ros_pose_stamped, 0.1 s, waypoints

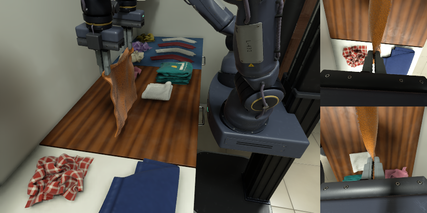R 496 56 1101, 8 0 -100, 100 0 8, 3. L 496 256 1100, 9 0 -100, -100 0 -9, 4. Base. Camera 229 719 1349, 18 -78 -61, -98 -21 -3
right_pose: {position: {x: 0.4960, y: 0.0565, z: 1.1005}, orientation: {x: 0.705, y: 0.708, z: 0.031, w: 0.029}}
right_gripper: {position: 0.0034}
left_pose: {position: {x: 0.4957, y: 0.2564, z: 1.0996}, orientation: {x: -0.707, y: 0.706, z: -0.031, w: 0.031}}
left_gripper: {position: 0.0042}
base: {forward: 0.0000, left: 0.0000, turn_left: 0.000}

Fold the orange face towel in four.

right_pose: {position: {x: 0.4958, y: 0.0555, z: 1.0967}, orientation: {x: 0.705, y: 0.708, z: 0.036, w: 0.034}}
right_gripper: {position: 0.0023}
left_pose: {position: {x: 0.4952, y: 0.2558, z: 1.0957}, orientation: {x: -0.707, y: 0.706, z: -0.031, w: 0.030}}
left_gripper: {position: 0.0033}
base: {forward: -0.0005, left: 0.0000, turn_left: 0.000}
